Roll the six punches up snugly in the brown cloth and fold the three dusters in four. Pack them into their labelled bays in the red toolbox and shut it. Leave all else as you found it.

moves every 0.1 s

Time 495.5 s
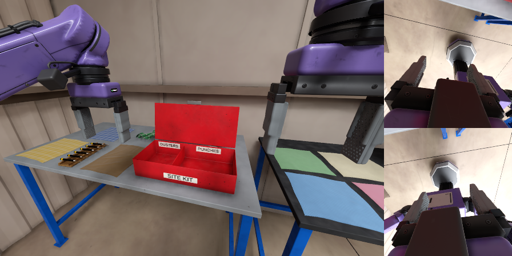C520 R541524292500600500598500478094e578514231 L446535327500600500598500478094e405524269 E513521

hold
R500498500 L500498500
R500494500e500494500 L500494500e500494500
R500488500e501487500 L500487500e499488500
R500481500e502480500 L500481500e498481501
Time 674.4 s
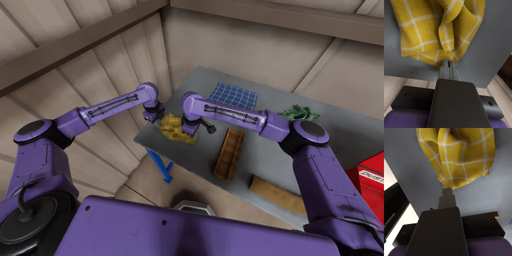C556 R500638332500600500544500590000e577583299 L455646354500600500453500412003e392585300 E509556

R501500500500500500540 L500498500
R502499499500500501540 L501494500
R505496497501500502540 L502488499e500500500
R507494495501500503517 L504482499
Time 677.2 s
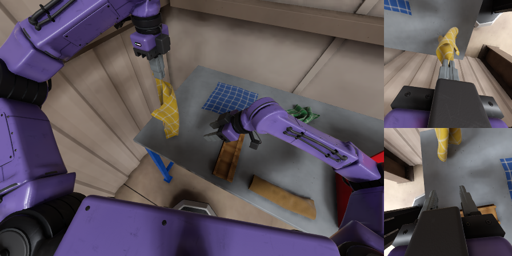C556 R515609321444579527544500590050e618589269 L473567347500600500453500412003e407543306 E509556

R500491500505500511500 L508465496
R499491500505500510500 L508467496
R499493501505500509500 L508471496e513473490
R499494500504500507500e504507488 L506476497e511476489
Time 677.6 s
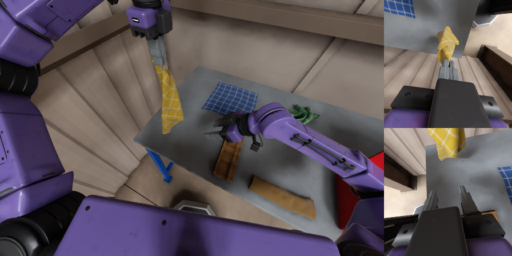C556 R515606321435569532544500590050e621591263 L476555346500600500453500412003e412534303 E509556

R500496500503500505500 L504483498e507482491
R499497500501500504500 L502489499
hold
R500500500500500501500 L500498500
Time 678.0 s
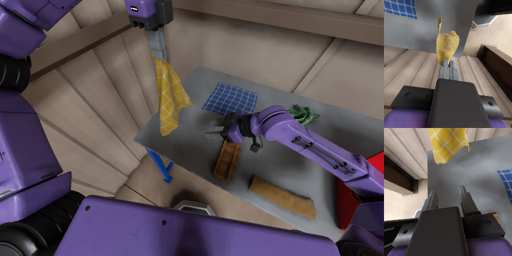C556 R515605321431564533544500590050e622593261 L477550345500600500453500412003e414529301 E509556

R500500500
hold
hold
hold
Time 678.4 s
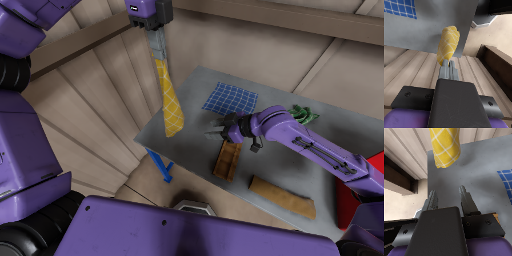C556 R515605321431564533544500590050e622593261 L477550345500600500453500412003e414529301 E509556

hold
hold
hold
hold
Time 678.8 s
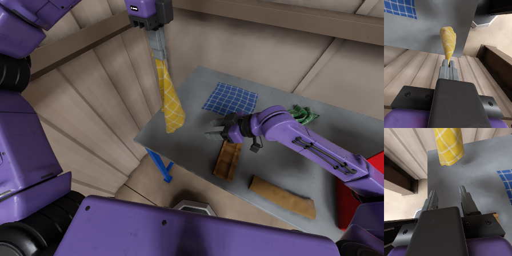C556 R515605321431564533544500590050e622593261 L477550345500600500453500412003e414529301 E509556

hold
hold
hold
hold
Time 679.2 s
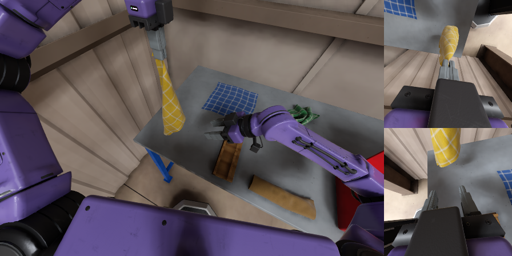C556 R515605321431564533544500590050e622593261 L477550345500600500453500412003e414529301 E509556

L500500500
hold
hold
hold
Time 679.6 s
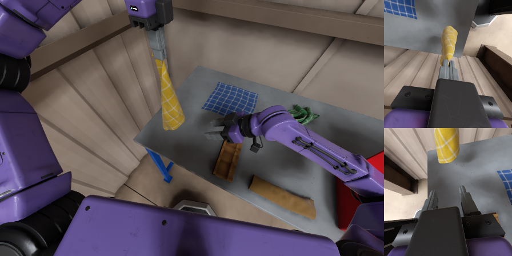C556 R515605321431564533544500590050e622593261 L477550345500600500453500412003e414529301 E509556

hold
hold
hold
hold
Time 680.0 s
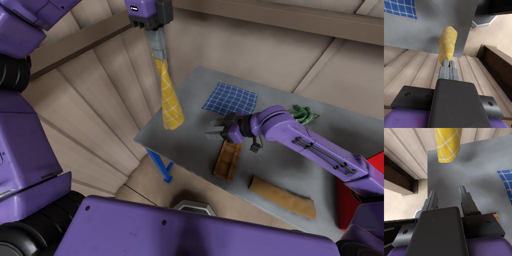C556 R515605321431564533544500590050e622593261 L477550345500600500453500412003e414529301 E509556

hold
hold
hold
hold
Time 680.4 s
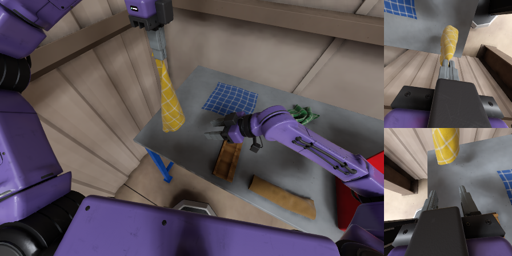C556 R515605321431564533544500590050e622593261 L477550345500600500453500412003e414529301 E509556

hold
hold
hold
hold
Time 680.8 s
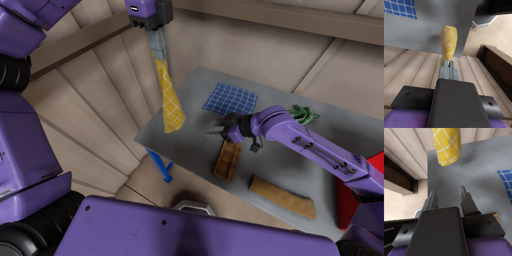C556 R515605321431564533544500590050e622593261 L477550345500600500453500412003e414529301 E509556

hold
hold
hold
hold
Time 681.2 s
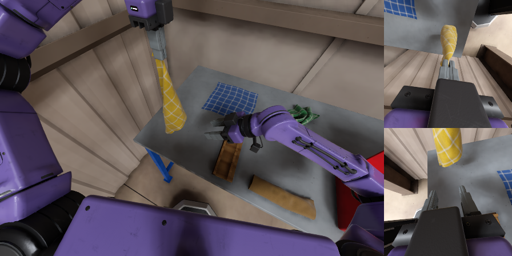C556 R515605321431564533544500590050e622593261 L477550345500600500453500412003e414529301 E509556

hold
hold
hold
hold
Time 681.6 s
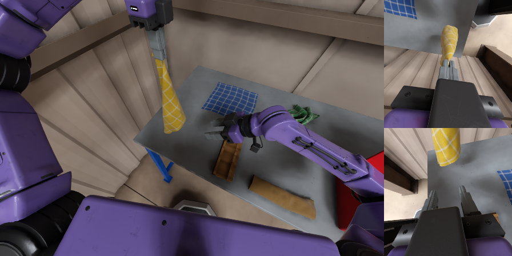C556 R515605321431564533544500590050e622593261 L477550345500600500453500412003e414529301 E509556

hold
hold
hold
hold
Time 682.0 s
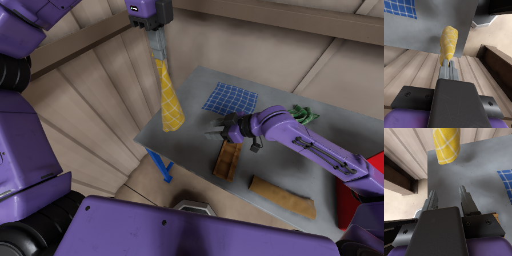C556 R515605321431564533544500590050e622593261 L477550345500600500453500412003e414529301 E509556

hold
hold
hold
L500500500500499500500
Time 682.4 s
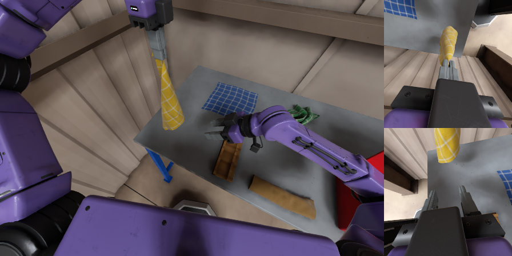C556 R515605321431564533544500590050e622593261 L477550345500600500453500412003e414529301 E509556

L500500500500498500500
L500500500500496500500
L500500500500494500500
L500500500500492500500
